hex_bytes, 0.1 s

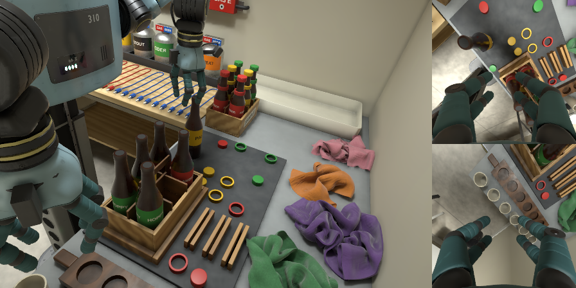R -156 298 189, 0 100 0, 90 0 43, 43, tips 19 -29 131, 19 30 131, -19 30 131, -19 -29 131. L -42 320 644, 0 100 -1, 49 -1 -87, 35, tips 19 26 131, 19 -26 131, -19 -26 131, -19 26 131. Base. Camera 608, 6 59 81, 99 -11 0

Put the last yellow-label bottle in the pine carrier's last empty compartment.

8008008008008008009DA80080080080080080080080080080080080088678480E7FA7FF755B0D800800800800800800800800800800800800800800800
